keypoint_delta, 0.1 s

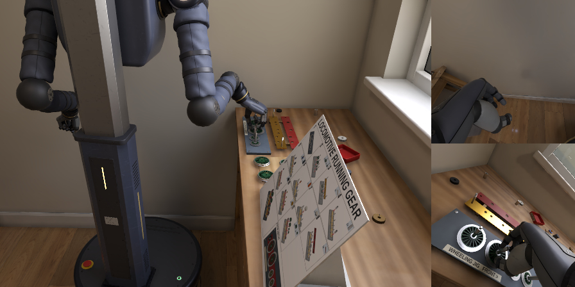R 166 626 1261, 3 100 -1, 100 -4 -1, 10, tips 15 29 124, 15 65 125, 6 43 73, -10 40 66, -22 40 59. L -590 712 1340, 0 100 0, 59 0 -81, 10, tips 15 -29 124, 15 -64 126, 6 -44 74, -10 -40 66, -22 -39 59. Base. Camera 1418, 0 49 87, 100 -1 0

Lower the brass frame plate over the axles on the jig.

R500486500496501500505500500t500500500i500499500m500501502r500500500l501500501 L500500500t500500500i500500499m500500499r500500500l500500500 B500500500
